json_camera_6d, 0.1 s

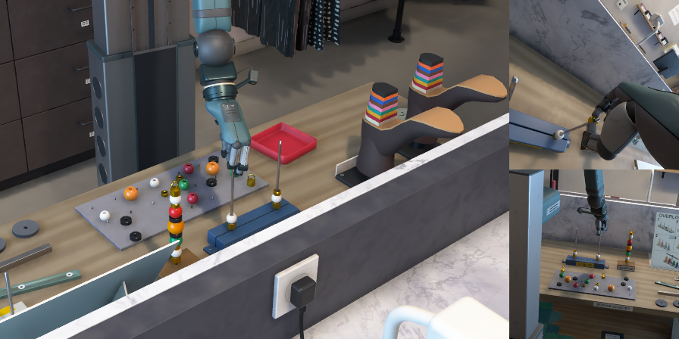R -43 2 1628, -11 85 51, 36 51 -78, 4, tips 17 33 106, 18 59 108, 7 45 63. Base. Camera 1048, 4 -84 -54
{"arm": {"position": [-0.043, 0.002, 1.628], "rotation": [0.927, -0.103, 0.362, 0.361, 0.515, -0.778], "gripper": 0.004, "thumb": [0.017, 0.033, 0.106], "index": [0.018, 0.059, 0.108], "middle": [0.007, 0.045, 0.063]}, "base": [0.000, 0.000, 0.000]}

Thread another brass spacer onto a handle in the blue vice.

{"arm": {"position": [-0.043, 0.006, 1.630], "rotation": [0.966, -0.110, 0.234, 0.256, 0.526, -0.811], "gripper": 0.000, "thumb": [0.018, 0.038, 0.104], "index": [0.019, 0.053, 0.105], "middle": [0.007, 0.045, 0.063]}, "base": [0.000, 0.000, 0.000]}
